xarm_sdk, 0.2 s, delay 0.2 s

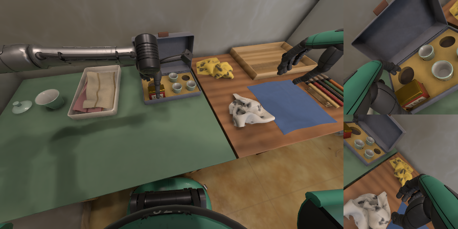R 433 -373 208, 0 0 -100, 93 37 0, 30, tips 15 24 124, 21 69 126, 4 70 125, -13 70 121, -28 72 109. L 543 32 83, 2 1 -100, -99 -16 -3, 96, tips 15 12 123, 24 -106 124, 6 -106 125, -10 -40 66, -21 -40 59. Base. Head -4 44. Camera 181 -6 422, 53 -5 -85, -7 -100 2
right.set_servo_cartesian([432.7, -372.6, 207.6, 179.9, 0.3, 111.6])
right.set_gripper_position(267)
right.move_thumb(14.7, 24.2, 124.1)
right.move_index(21.1, 69.1, 125.5)
right.move_middle(3.9, 69.5, 125.3)
right.move_ring(-12.9, 69.9, 121.2)
right.move_little(-27.5, 71.8, 108.9)
left.set_servo_cartesian([543.1, 31.7, 82.9, -178.5, 0.3, -80.8])
left.set_gripper_position(850)
left.move_thumb(14.8, 12.0, 122.9)
left.move_index(23.5, -106.1, 124.1)
left.move_middle(6.1, -105.8, 125.0)
left.move_ring(-9.7, -40.0, 66.2)
left.move_little(-21.1, -39.6, 59.2)
base.move(0.0, 0.0, 0.0)
head.move(-3.9, 44.0)

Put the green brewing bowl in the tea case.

right.set_servo_cartesian([432.7, -372.5, 207.6, 179.9, 0.3, 111.6])
right.set_gripper_position(270)
right.move_index(21.0, 69.0, 125.8)
right.move_middle(3.9, 69.7, 125.3)
right.move_little(-27.5, 71.9, 108.9)
left.set_servo_cartesian([541.7, 76.4, 116.8, -178.6, 0.3, -83.5])
left.move_thumb(14.8, 12.1, 122.9)
left.move_index(23.5, -106.3, 123.8)
left.move_middle(6.0, -106.0, 125.0)
left.move_ring(-9.8, -40.0, 66.3)
left.move_little(-21.7, -39.5, 58.5)
base.move(0.1, 0.1, 0.0)
head.move(-3.8, 44.0)
